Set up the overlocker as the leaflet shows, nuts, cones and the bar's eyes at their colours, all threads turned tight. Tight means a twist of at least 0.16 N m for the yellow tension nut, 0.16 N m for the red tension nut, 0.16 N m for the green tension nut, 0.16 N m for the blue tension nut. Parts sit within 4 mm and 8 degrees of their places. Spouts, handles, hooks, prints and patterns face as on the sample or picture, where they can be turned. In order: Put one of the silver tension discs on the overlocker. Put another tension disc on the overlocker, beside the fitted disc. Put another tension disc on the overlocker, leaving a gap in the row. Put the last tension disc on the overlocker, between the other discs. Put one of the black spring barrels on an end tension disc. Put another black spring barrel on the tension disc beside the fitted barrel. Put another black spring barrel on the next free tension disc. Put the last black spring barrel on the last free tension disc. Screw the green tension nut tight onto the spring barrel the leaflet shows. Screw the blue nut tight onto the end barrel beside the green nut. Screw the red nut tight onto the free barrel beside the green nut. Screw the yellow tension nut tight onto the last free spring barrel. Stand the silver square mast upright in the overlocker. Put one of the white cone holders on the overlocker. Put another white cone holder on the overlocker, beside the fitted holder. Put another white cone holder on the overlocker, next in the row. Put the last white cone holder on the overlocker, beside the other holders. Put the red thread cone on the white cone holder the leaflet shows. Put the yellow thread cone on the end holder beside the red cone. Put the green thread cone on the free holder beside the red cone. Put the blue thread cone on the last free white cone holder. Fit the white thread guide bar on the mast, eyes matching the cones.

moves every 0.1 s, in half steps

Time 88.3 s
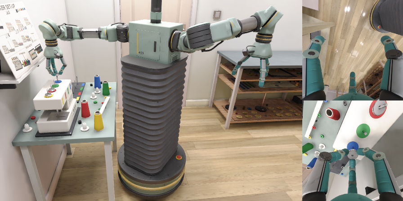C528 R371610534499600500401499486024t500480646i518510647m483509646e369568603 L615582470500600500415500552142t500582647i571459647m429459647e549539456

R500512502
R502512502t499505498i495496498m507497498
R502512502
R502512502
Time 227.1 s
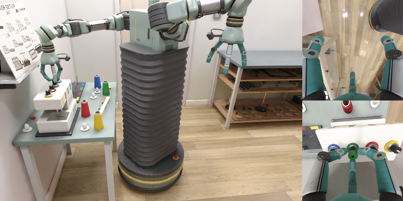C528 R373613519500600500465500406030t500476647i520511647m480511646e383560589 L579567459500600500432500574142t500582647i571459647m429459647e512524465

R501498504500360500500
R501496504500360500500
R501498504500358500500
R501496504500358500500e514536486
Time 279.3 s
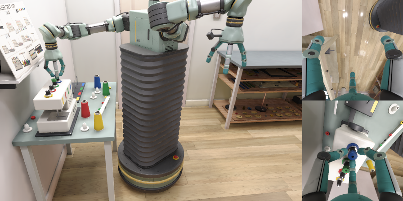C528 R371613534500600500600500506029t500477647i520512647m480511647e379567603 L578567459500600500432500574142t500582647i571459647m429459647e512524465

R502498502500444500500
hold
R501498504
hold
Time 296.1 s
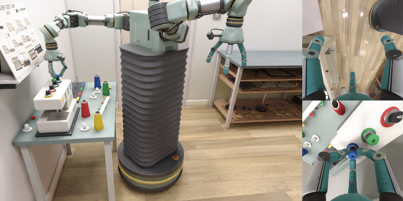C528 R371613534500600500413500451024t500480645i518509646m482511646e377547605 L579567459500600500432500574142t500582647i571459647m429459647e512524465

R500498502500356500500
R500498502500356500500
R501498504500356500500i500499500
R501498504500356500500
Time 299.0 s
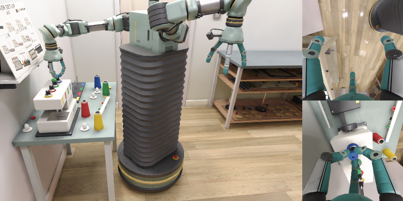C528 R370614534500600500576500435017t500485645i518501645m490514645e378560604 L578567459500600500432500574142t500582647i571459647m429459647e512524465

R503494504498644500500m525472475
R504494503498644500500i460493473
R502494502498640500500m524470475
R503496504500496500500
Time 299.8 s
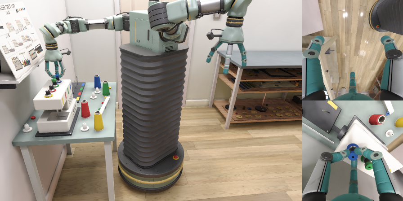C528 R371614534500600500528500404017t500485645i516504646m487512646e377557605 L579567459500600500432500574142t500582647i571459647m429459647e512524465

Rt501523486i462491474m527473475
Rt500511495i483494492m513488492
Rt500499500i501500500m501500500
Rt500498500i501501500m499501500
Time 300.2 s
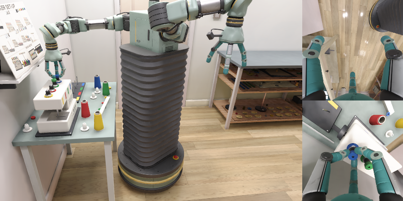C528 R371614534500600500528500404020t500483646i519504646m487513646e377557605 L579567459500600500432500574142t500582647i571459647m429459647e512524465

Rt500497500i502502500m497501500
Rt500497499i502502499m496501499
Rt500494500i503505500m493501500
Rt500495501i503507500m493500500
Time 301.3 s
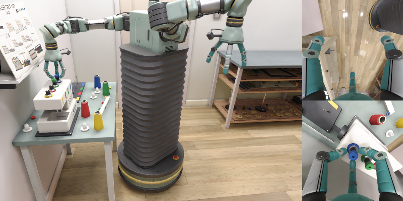C528 R371614534500600500528500404034t500475647i522512647m478513647e377557605 L578567459500600500432500574142t500582647i571459647m429459647e512524465

R500482502t500498500i501501500m499500500
R501466506
R501454520
R501456540
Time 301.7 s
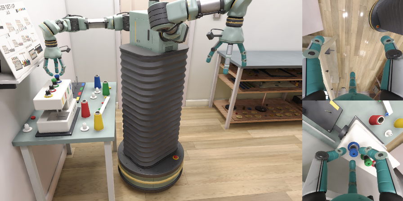C528 R371609536500600500528500404037t500473647i523513647m477513647e377554606 L578567459500600500432500574142t500582647i571459647m429459647e512524465

R500464573498500502500
R499474603
R498484625
R499490633
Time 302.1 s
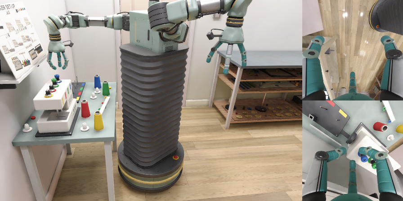C528 R370605551498600499528500404037t500473647i523513647m477513647e374551620 L578567459500600500432500574142t500582647i571459647m429459647e512524465

R500494637502500498500
R502496637
R502496637
R504496637
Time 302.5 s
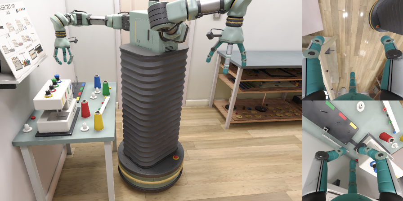C528 R370605574499600499528500404037t500473647i523513647m477513647e375551642 L578567459500600500432500574142t500582647i571459647m429459647e512524465

R502496637
R504496637
R502496635
R503496629
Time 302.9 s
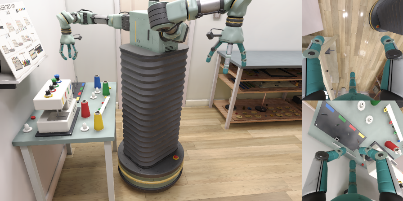C528 R370604596499600499528500404037t500473647i523513647m477513647e381551663 L578567460500600500432500574142t500582647i571459647m429459647e512524465

R502498609e545492593
R503498584e535490570
R503498550e523490539
Re508498515
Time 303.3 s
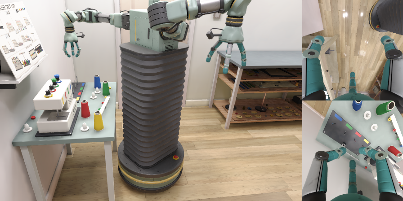C528 R371604609499600499528500404037t500473647i523513647m477513647e388550677 L578567460500600500432500574142t500582647i571459647m429459647e511524465

R501498508
hold
hold
hold
hold
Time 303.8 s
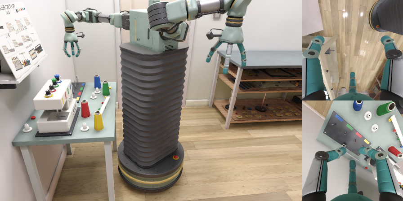C528 R371604610499600500528500404037t500473647i523513647m477513647e389550678 L578567460500600500432500574142t500582647i571459647m429459647e511524465

hold
R502498500
R504498497
hold
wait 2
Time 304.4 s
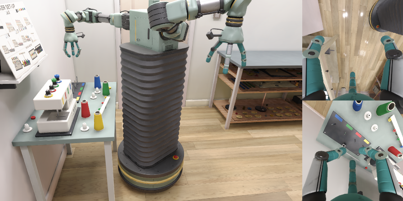C528 R371605609499600500528500404037t500473647i523513647m477513647e388550677 L578567459500600500432500574142t500582647i571459647m429459647e511524465

hold
B503503503
B510513510
B520527520
B528537528
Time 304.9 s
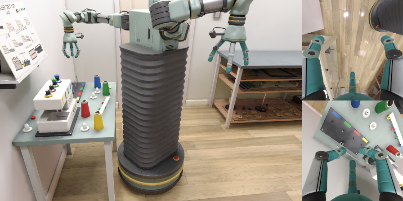C528 R370605602500600499530499405037t500473647i523513647m477513647e387550668 L582565458500600499431501572142t500582647i571459647m429459647e515524459

B531541531
B529537528
B521527520
B510513509
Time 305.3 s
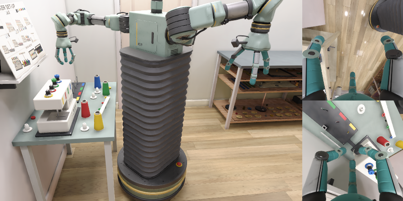C528 R373604567499600501538501407037t500473647i523513647m477513647e383550640 L595569439500600502425499566142t500582647i571459647m429459647e528524441

hold
hold
hold
hold
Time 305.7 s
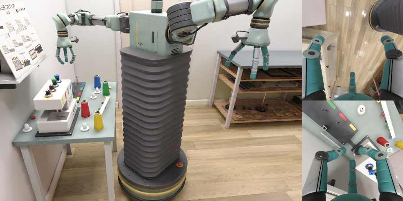C528 R373605572499600499537499407037t500473647i523513647m477513647e384550640 L595566445500600499425500566142t500582647i571459647m429459647e528523441

hold
hold
hold
hold
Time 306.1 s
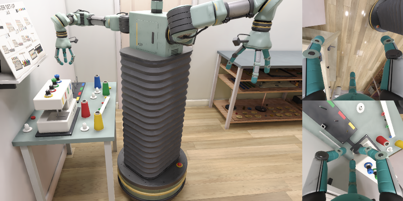C528 R373605568499600500538500407037t500473647i523513647m477513647e383550639 L595567441500600501425499566142t500582647i571459647m429459647e528524441

hold
hold
hold
hold
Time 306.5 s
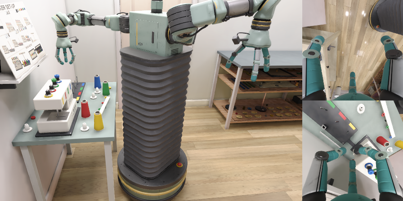C528 R373605570499600500538500407037t500473647i523513647m477513647e383550639 L595567443500600500425500566142t500582647i571459647m429459647e528524441

hold
R502504502e498506498 L504506502e498508500
R502514504e498518498 L504516504e498520500
R502530504e498534496 L502532504e498536500
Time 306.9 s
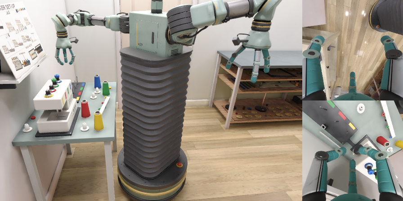C528 R373605569499600500538500407037t500473647i523513647m477513647e383550639 L595568442500600500425500566142t500582647i571459647m429459647e528525441

R502546502e498548496 L502546502e496552500
R502560500e498558496 L500560500e496564498
R502566500e498560496 L502566500e496568498
R502560500e498560496 L502562502e496564498
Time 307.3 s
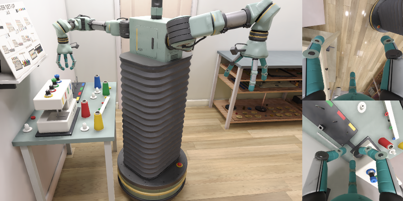C528 R373615569499600500538500407037t500473647i523513647m477513647e383559639 L595577442500600500425500566142t500582647i571459647m429459647e528534440

R502554502e498556496 L502556502e498560500
R502550502e498556496 L502552502e496556500
R502548502e498554496 L502548502e496554500
R502546502e498552496 L502546502e496550500
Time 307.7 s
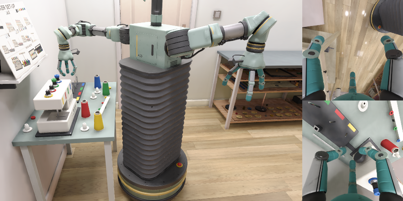C528 R373624569499600500538500407037t500473647i523513647m477513647e383568639 L595587442500600500425500566142t500582647i571459647m429459647e528543440

R502544500e498548496 L502544502e496548500
R502542500e498546496 L502544502e496548500
R502544500e498546496 L502546502e496550500
R502546502e498548496 L502546500e496550500
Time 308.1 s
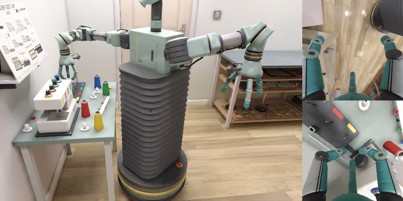C528 R373632569499600500538500407037t500473647i523513647m477513647e383576639 L595594443500600500425500566142t500582647i571459647m429459647e528551440

R502546502e498548496 L502546500e496550500
R502544502e498548496 L502544500e496550500
R500544502e498548496 L502544502e496550500
R502544502e498548496 L502544502e496550500
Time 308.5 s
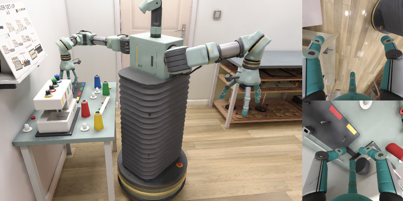C528 R373640569499600500538500407037t500473647i523513647m477513647e383584639 L595602442500600500425500566142t500582647i571459647m429459647e528559440

R500538502e498546496 L502538502e496544502
R502526500e498538496 L502528502e496532504
hold
hold
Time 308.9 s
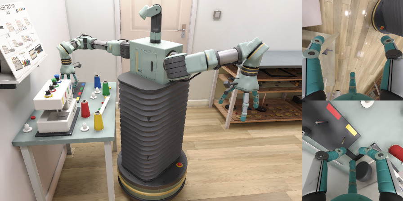C528 R373645569499600500538500407037t500473647i523513647m477513647e383590639 L595607442500600500425500566142t500582647i571459647m429459647e528564441

hold
hold
hold
R486504502500494506500
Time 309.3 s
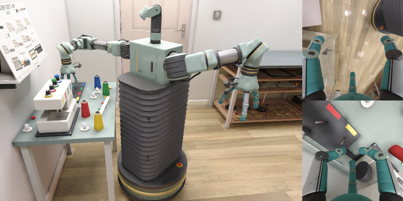C528 R373645569499600500538500407037t500473647i523513647m477513647e383590639 L595607442500600500425500566142t500582647i571459647m429459647e528564441

R468510503502488512500
R442518501505480520500
R424526498507474526500
R416530496509470528500
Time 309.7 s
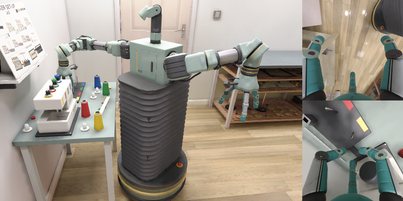C528 R363648569489599502548507412037t500473647i523513647m477513647e383591638 L595607443500600500425500566142t500582647i571459647m429459647e528564441

R418532496509470528500
R434532496507478524500
R448536495502486518500
R452546489496492516500
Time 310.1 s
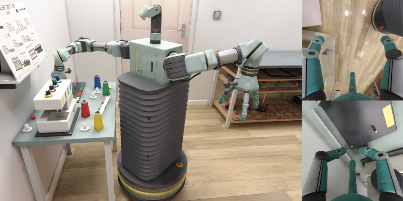C528 R352654568476597503556516419037t500473647i523513647m477513647e382594635 L595607442500600500425500566142t500582647i571459647m429459647e528564441

R446554481488496516500
R439554470482496518500
R437546460478496519500
R439530448476496519500
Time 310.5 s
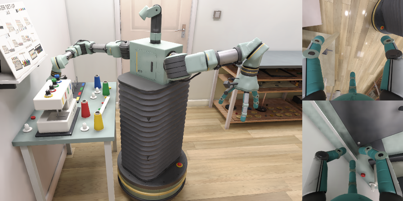C528 R341663563467594494557514419037t500473647i523513647m477513647e381598634 L595607443500600500425500566142t500582647i571459647m429459647e528564441

R444518439476496517500
R454508435480498513500
R462504437484498508500
R475504443488498502500
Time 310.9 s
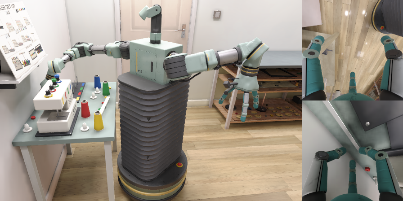C528 R333665552461591483557510419037t500473647i523513647m477513647e380601629 L595608442500600500425500566142t500582647i571459647m429459647e528564441

R481504450
R491502468494498498500
hold
hold
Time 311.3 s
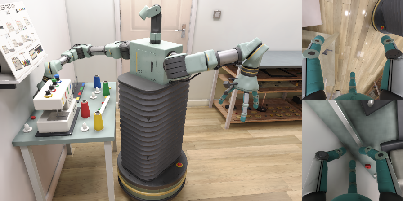C528 R331666547462590480558507419037t500473647i523513647m477513647e378603624 L595608442500600500425500566142t500582647i571459647m429459647e528564441

hold
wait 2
R500500488500500498500
R497502474500500494500
R495504462498500490500
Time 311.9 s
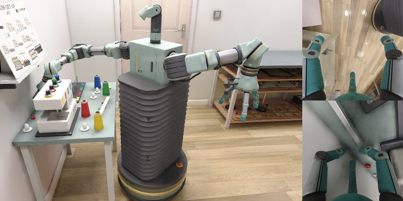C528 R331666545463591480558506419037t500473647i523513647m477513647e378603622 L595608443500600500425500566142t500582647i571459647m429459647e528564441

R497506458498498490500
R499506458498498490500
R501506460500498490500
R503504462500498488500
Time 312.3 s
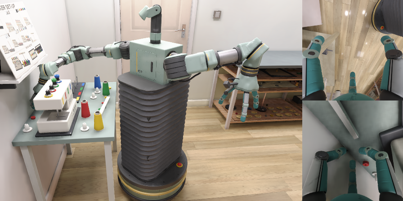C528 R331668538469593479559501419037t500473647i523513647m477513647e377604615 L595608442500600500425500566142t500582647i571459647m429459647e528564441

R505504462500498488500
R505504464498498490500
R507502462496498490500
R507502464496498492500
